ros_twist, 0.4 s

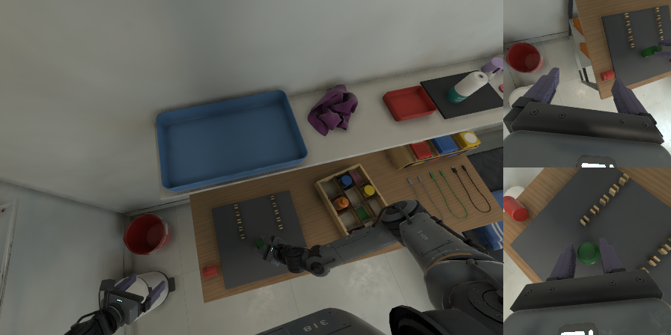R 219 -56 92, 40 46 -79, 75 -66 0, 44. L 213 335 281, 38 -32 -87, -48 -87 12, 94. Base. Head -17 69. Camera 213 -16 1037, 35 -11 -93, -29 -96 0

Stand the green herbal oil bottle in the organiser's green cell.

right_twist: {linear: {x: 0.000, y: 0.000, z: -0.001}, angular: {x: 0.00, y: 0.00, z: 0.00}}
right_gripper: {position: 0.019}
left_twist: {linear: {x: 0.000, y: 0.000, z: 0.000}, angular: {x: 0.00, y: 0.00, z: 0.00}}
left_gripper: {position: 0.094}
cmd_vel: {linear: {x: 0.000, y: 0.000}, angular: {z: 0.000}}
head: {pan: 0.00, tilt: 0.00}
